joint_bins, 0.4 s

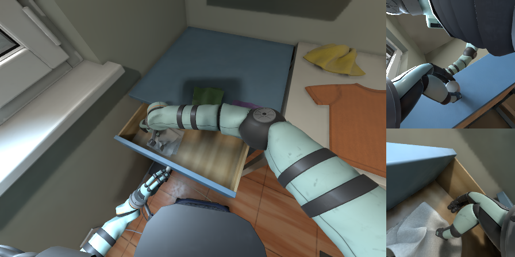R joints 100 -1 -88 60 81 -44 30, 478 262 635, 0 0 -100, 30 95 0, 50, tips 13 5 104, 17 68 105, 3 68 105. L joints -20 25 -18 109 -30 71 1, 303 148 662, 76 -64 -13, -11 8 -99, 27, tips 14 -22 105, 19 -60 106, 3 -63 105. Torso joints 83. Base. Head 9 41. Camera 257 13 1150, 45 11 -88, 14 -99 -5

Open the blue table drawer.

128 132 127 134 125 128 133 134 128 142 129 128 123 128 128 124 128 128 128 128 128 128 128 128 37 127 128 128 128 129 127 129 128 128 128 128 128 128 128 128
